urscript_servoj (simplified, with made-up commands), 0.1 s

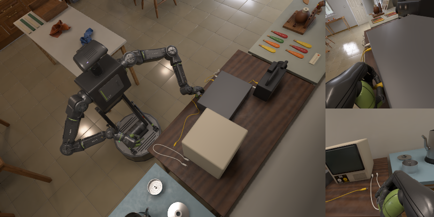R joints 10 52 -48 134 -5 -44 109, 392 -83 152, 27 72 -64, 96 -24 13, 0, tips 21 44 80, 17 48 124, 6 44 75, -10 41 66, -22 39 60. L joints 48 64 -79 92 30 -79 147, 458 493 30, 33 3 -94, 11 -99 1, 0, tips 17 -37 105, 19 -57 108, 7 -45 63, -10 -43 56, -22 -42 50. Torso joints 466. Base. Camera 985 -235 1501, -42 27 -87, 72 68 -14
right: servoj([0.1716, 0.9127, -0.8461, 2.3345, -0.0921, -0.7630, 1.9038])
right: rq_move(255)
right: set_thumb([0.021, 0.044, 0.080])
right: set_index([0.017, 0.048, 0.124])
right: set_middle([0.006, 0.044, 0.075])
right: set_ring([-0.010, 0.041, 0.066])
right: set_little([-0.022, 0.039, 0.060])
left: servoj([0.8418, 1.1239, -1.3763, 1.6082, 0.5224, -1.3772, 2.5642])
left: rq_move(255)
left: set_thumb([0.017, -0.037, 0.105])
left: set_index([0.019, -0.057, 0.108])
left: set_middle([0.007, -0.045, 0.063])
left: set_ring([-0.010, -0.043, 0.056])
left: set_little([-0.022, -0.042, 0.050])
set_torso([0.466])
set_base([0.000, 0.000, 0.0000])

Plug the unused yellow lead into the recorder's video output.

right: servoj([0.1726, 0.9124, -0.8464, 2.3328, -0.0908, -0.7620, 1.9035])
right: set_little([-0.022, 0.038, 0.061])
left: servoj([0.8488, 1.1190, -1.3721, 1.6000, 0.5228, -1.3760, 2.5568])
left: set_thumb([0.022, -0.062, 0.087])
left: set_index([0.025, -0.031, 0.086])
